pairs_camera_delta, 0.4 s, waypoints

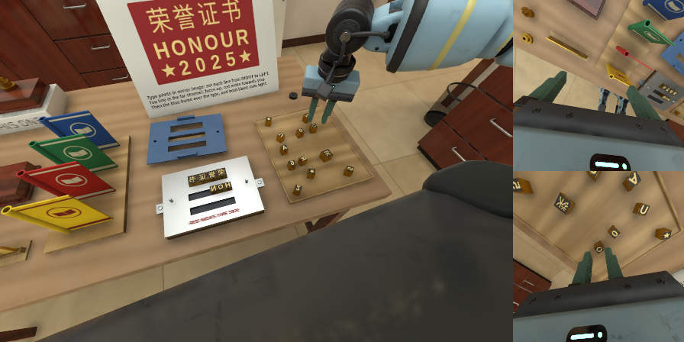R 160 -142 517, 0 52 85, -98 -17 11, 24. L -437 13 220, 0 53 85, 85 -45 28, 110. Base. Head -20 58. Camera 427, 0 -53 -85

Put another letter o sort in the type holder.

R: position x=+0 y=+4 z=+5 rotation rx=+0.0 ry=-11.4 rz=-18.3 | L: position x=+1 y=-1 z=+0 rotation rx=-0.1 ry=+0.4 rz=+0.5 | base forward=+0 left=+0 turn_left=+0.0 | head pan=+0.1 tilt=+0.0
